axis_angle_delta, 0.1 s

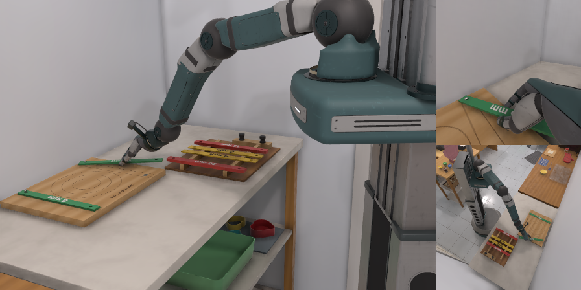R 619 -513 35, 70 1 -71, 4 -100 2, 9, tips 15 31 124, 15 65 125, 7 44 63. Base. Camera 279 996 587, 2 -95 -32, -100 -2 -2

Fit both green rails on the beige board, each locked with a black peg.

position: 0.0 0.2 0.0; rotation: 0.94 -0.11 -0.33 1.5; gripper: 0.0; thumb: 0.0 0.6 -0.2; index: 0.1 -0.7 -0.2; middle: 0.0 0.0 0.0
base: 0.0 0.0 0.0
